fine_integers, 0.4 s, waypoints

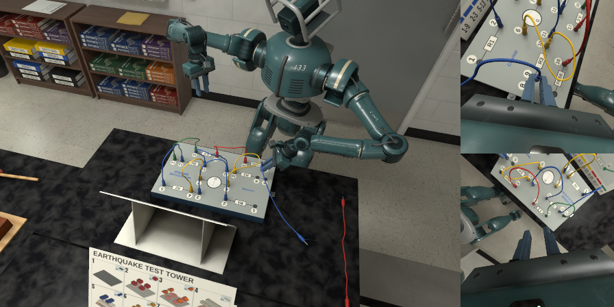R 401 -199 1170, 4 14 -99, 97 -25 0, 26. L 383 94 910, 30 -52 -80, -86 -51 1, 11. Base. Camera 1158 446 1883, -57 -38 -73, -58 82 2
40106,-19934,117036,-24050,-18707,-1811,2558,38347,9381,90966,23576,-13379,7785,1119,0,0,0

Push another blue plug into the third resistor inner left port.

40120,-19957,117021,-24049,-18704,-1809,2558,39019,8470,88768,23262,-13483,7944,34,-2,4,1
